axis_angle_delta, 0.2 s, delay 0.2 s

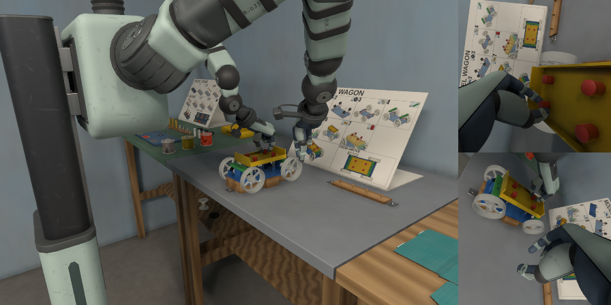R 422 -200 142, 0 1 -100, 55 84 0, 13, tips 12 21 105, 13 57 105, 5 37 62, -9 34 55. L 488 18 97, 23 28 -93, -87 50 -7, 3, tips 13 -27 104, 13 -50 106, 5 -37 58, -9 -34 52. Base. Camera -120 -728 374, 51 81 -28, 84 -54 -4

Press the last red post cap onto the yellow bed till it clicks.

right position: 0.0 0.0 0.0; gripper: 1.3; thumb: 0.0 0.0 0.0; index: 0.0 -0.1 0.0; middle: 0.0 0.0 0.0; ring: 0.0 0.0 0.0
left position: 0.0 0.0 -0.1; rotation: 0.11 0.98 -0.16 0.1; gripper: 0.2; thumb: 0.0 0.0 0.0; index: 0.0 -0.1 0.1; middle: 0.0 0.0 0.0; ring: 0.0 0.0 0.0
base: 0.0 0.0 0.0
